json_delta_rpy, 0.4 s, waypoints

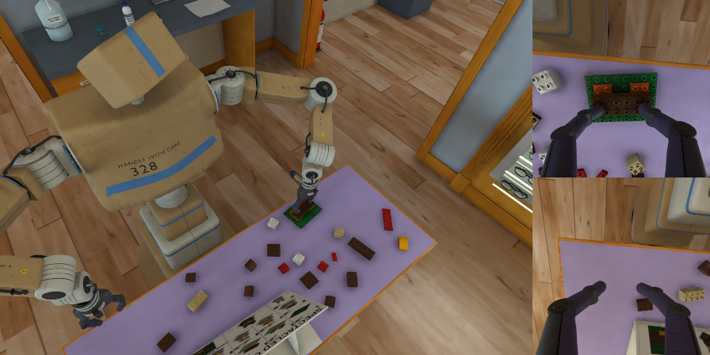R 314 -339 860, 0 0 -100, -5 100 0, 43, tips 0 -30 146, 0 30 147. L 326 394 771, 0 0 -100, -13 99 0, 50, tips 0 33 147, 0 -34 147. Base. Camera 771 -146 1861, -47 37 -80, 60 80 2

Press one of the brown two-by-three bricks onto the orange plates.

{"right": {"position": {"x": 12.1, "y": -3.5, "z": -13.6}, "rotation": {"roll": 0.1, "pitch": -0.2, "yaw": 32.4}, "grip": 0.35, "thumb": {"thumb_x": 0.0, "thumb_y": 0.2, "thumb_z": 0.2}, "index": {"index_x": 0.0, "index_y": -0.2, "index_z": 0.1}}, "left": {"position": {"x": -8.6, "y": -9.5, "z": 14.7}, "rotation": {"roll": -0.1, "pitch": -0.1, "yaw": -0.1}, "grip": 0.42, "thumb": {"thumb_x": 0.0, "thumb_y": 1.8, "thumb_z": -0.5}, "index": {"index_x": 0.0, "index_y": -0.6, "index_z": -0.5}}, "base": {"forward": 0.1, "left": 0.0, "turn_left": 0.0}}
